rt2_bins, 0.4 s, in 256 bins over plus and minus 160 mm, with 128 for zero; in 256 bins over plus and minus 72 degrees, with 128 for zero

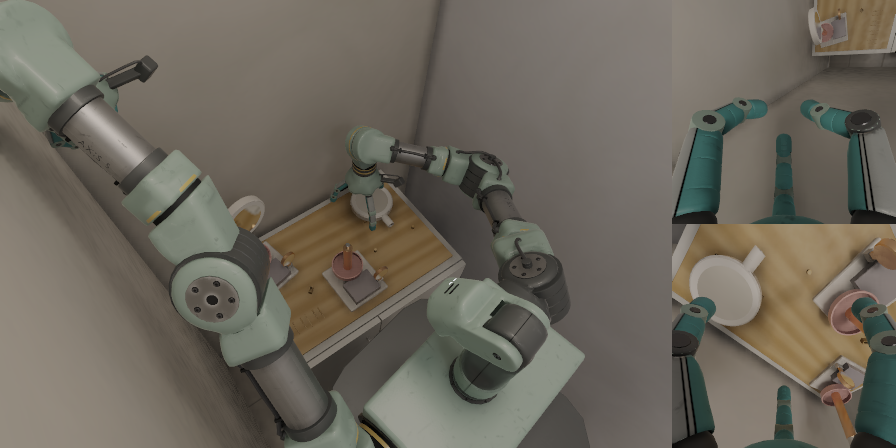R 519 -306 179, -1 1 -100, -8 100 1, 142, tips 0 -79 147, 68 39 147, -68 39 147. L 585 153 772, 41 -20 -89, -89 -30 -34, 40, tips 0 28 147, 24 -14 146, -24 -14 147. Base. Camera 36 236 1265, 38 -35 -86, -69 -72 -2

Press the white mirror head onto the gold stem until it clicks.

0 144 98 103 128 128 191 0 128 128 128 128 128 128 128 128 128 128 128 128 128 128 128 183 128 128 128 128 128 128 128 128 128 128 128 128
